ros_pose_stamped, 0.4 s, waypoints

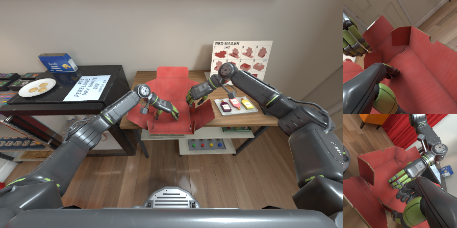R 548 -131 924, 20 5 -98, -23 97 0, 28, tips 15 25 124, 21 68 125, 4 68 125, -12 69 122, -28 71 110. L 517 28 835, 2 -3 -100, 2 100 -3, 96, tips 15 11 122, 21 -106 124, 4 -107 126, -13 -107 122, -28 -104 102. Base. Head 0 50. Camera 98 -1 1377, 64 0 -77, 0 -100 0
right_pose: {position: {x: 0.5482, y: -0.1313, z: 0.9239}, orientation: {x: -0.114, y: 0.988, z: 0.013, w: 0.105}}
right_gripper: {position: 0.0280}
right_thumb: {thumb_x: 0.0148, thumb_y: 0.0252, thumb_z: 0.1244}
right_index: {index_x: 0.0208, index_y: 0.0681, index_z: 0.1250}
right_middle: {middle_x: 0.0042, middle_y: 0.0683, middle_z: 0.1254}
right_ring: {ring_x: -0.0121, ring_y: 0.0686, ring_z: 0.1218}
right_little: {little_x: -0.0279, little_y: 0.0706, little_z: 0.1096}
left_pose: {position: {x: 0.5172, y: 0.0280, z: 0.8352}, orientation: {x: 0.008, y: 1.000, z: -0.015, w: 0.008}}
left_gripper: {position: 0.0960}
left_thumb: {thumb_x: 0.0153, thumb_y: 0.0113, thumb_z: 0.1224}
left_index: {index_x: 0.0211, index_y: -0.1057, index_z: 0.1242}
left_middle: {middle_x: 0.0039, middle_y: -0.1066, middle_z: 0.1255}
left_ring: {ring_x: -0.0127, ring_y: -0.1071, ring_z: 0.1217}
left_little: {little_x: -0.0280, little_y: -0.1040, little_z: 0.1024}
base: {forward: 0.0000, left: 0.0000, turn_left: 0.000}
head: {pan: 0.001, tilt: 0.873}

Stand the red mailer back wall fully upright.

right_pose: {position: {x: 0.5548, y: -0.1304, z: 0.8850}, orientation: {x: -0.113, y: 0.988, z: 0.013, w: 0.105}}
right_gripper: {position: 0.0282}
right_thumb: {thumb_x: 0.0148, thumb_y: 0.0248, thumb_z: 0.1240}
right_index: {index_x: 0.0208, index_y: 0.0683, index_z: 0.1251}
right_middle: {middle_x: 0.0042, middle_y: 0.0681, middle_z: 0.1251}
right_ring: {ring_x: -0.0121, ring_y: 0.0685, ring_z: 0.1218}
right_little: {little_x: -0.0279, little_y: 0.0704, little_z: 0.1096}
left_pose: {position: {x: 0.5140, y: 0.0318, z: 0.8197}, orientation: {x: 0.008, y: 1.000, z: -0.002, w: 0.000}}
left_gripper: {position: 0.0875}
left_thumb: {thumb_x: 0.0170, thumb_y: 0.0078, thumb_z: 0.1232}
left_index: {index_x: 0.0215, index_y: -0.1050, index_z: 0.1244}
left_middle: {middle_x: 0.0043, middle_y: -0.0973, middle_z: 0.1279}
left_ring: {ring_x: -0.0126, ring_y: -0.1071, ring_z: 0.1219}
left_little: {little_x: -0.0284, little_y: -0.1044, little_z: 0.1019}
base: {forward: 0.0000, left: 0.0001, turn_left: 0.000}
